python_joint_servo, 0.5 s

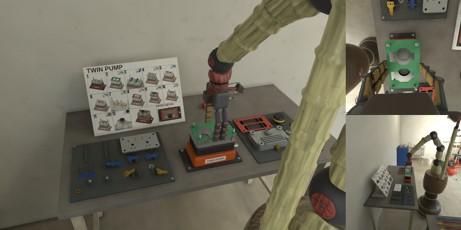R joints -17 1 30 105 0 43 -79, 487 145 946, 0 0 -100, 99 12 0, 95. Torso joints 175. Base. Camera -275 417 1582, 80 -12 -59, -15 -99 0
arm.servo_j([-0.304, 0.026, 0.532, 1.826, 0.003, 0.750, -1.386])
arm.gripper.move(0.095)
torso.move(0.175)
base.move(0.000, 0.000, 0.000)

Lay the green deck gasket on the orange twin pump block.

arm.servo_j([-0.305, 0.040, 0.545, 1.825, 0.003, 0.724, -1.386])
arm.gripper.move(0.090)
